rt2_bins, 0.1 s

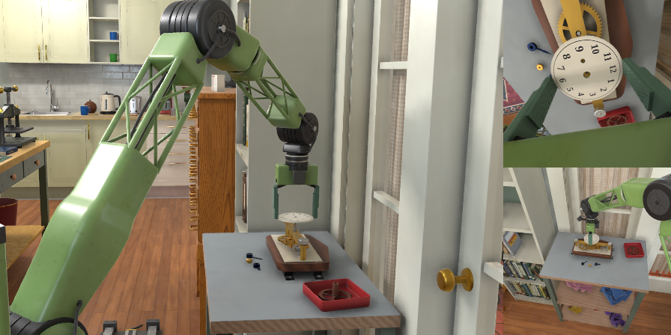R 864 92 136, 0 0 -100, 77 -64 0, 98. Base. Camera -353 -889 526, 72 68 -16, 69 -72 1

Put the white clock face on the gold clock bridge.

0 128 128 125 128 128 129 37 128 128 128
